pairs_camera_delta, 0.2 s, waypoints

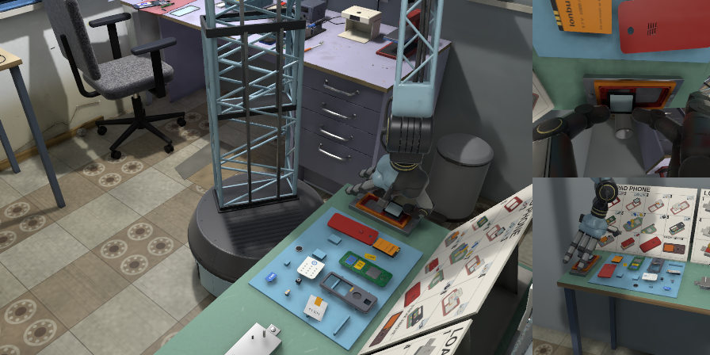R 317 66 1156, 14 56 82, -77 -45 44, 32, tips 0 -29 158, 30 114 166, 0 27 160, -30 114 166. Camera 798, 0 -79 -61

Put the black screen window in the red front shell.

position x=+1 y=+2 z=+1 rotation rx=+0.4 ry=+0.8 rz=+0.2 grip=-1 thumb thumb_x=+0 thumb_y=+1 thumb_z=+0 index index_x=+0 index_y=+5 index_z=-4 middle middle_x=+0 middle_y=-1 middle_z=+0 ring ring_x=+0 ring_y=+5 ring_z=-4
